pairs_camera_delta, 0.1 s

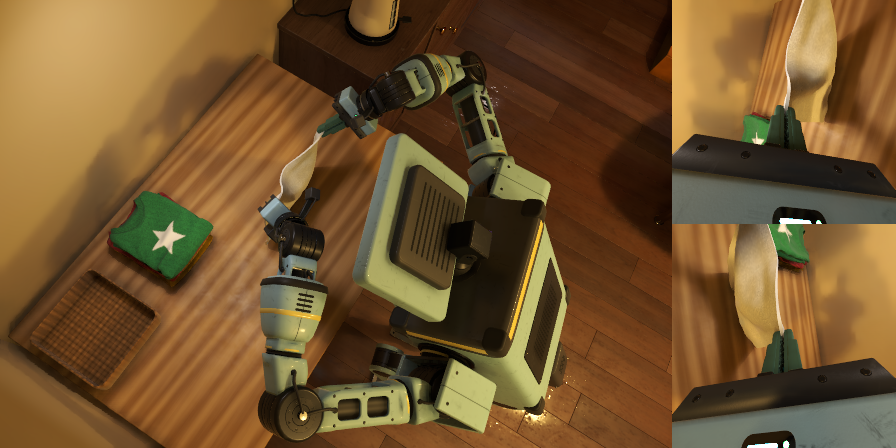R -29 -227 1306, -78 32 54, -61 -61 -51, 3. L -141 -41 1219, -36 -38 85, 60 61 52, 3. Base. Camera 1412, 10 -37 -92

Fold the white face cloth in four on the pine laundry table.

R: position x=-1 y=-1 z=+0 rotation rx=+0.0 ry=-0.1 rz=+0.0 grip=+1 | L: position x=-1 y=+0 z=+0 rotation rx=+0.0 ry=+0.1 rz=-0.1 grip=-3 | base forward=+0 left=+0 turn_left=+0.0
